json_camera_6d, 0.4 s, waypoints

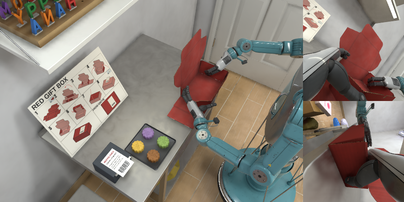R 313 -164 1488, -61 27 74, -53 55 -64, 21, tips 15 29 125, 21 65 126, 4 65 125. L 242 -29 1324, 47 -66 58, 85 52 -9, 96, tips 16 31 112, 21 -124 112, 4 -124 113. Base. Camera 1116, 0 -60 -80
{"right": {"position": [0.313, -0.164, 1.488], "rotation": [0.586, 0.787, 0.195, -0.530, 0.554, -0.642], "gripper": 0.021, "thumb": [0.015, 0.029, 0.125], "index": [0.021, 0.065, 0.126], "middle": [0.004, 0.065, 0.125]}, "left": {"position": [0.242, -0.029, 1.324], "rotation": [0.240, -0.537, -0.809, 0.848, 0.522, -0.095], "gripper": 0.096, "thumb": [0.016, 0.031, 0.112], "index": [0.021, -0.124, 0.112], "middle": [0.004, -0.124, 0.113]}, "base": [0.000, 0.000, 0.000]}

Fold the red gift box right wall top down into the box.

{"right": {"position": [0.313, -0.165, 1.489], "rotation": [0.579, 0.793, 0.190, -0.541, 0.548, -0.638], "gripper": 0.019, "thumb": [0.015, 0.031, 0.124], "index": [0.021, 0.064, 0.124], "middle": [0.004, 0.064, 0.125]}, "left": {"position": [0.239, -0.026, 1.333], "rotation": [0.246, -0.534, -0.809, 0.839, 0.535, -0.098], "gripper": 0.096, "thumb": [0.016, 0.031, 0.112], "index": [0.021, -0.124, 0.113], "middle": [0.004, -0.124, 0.114]}, "base": [0.000, 0.000, 0.000]}
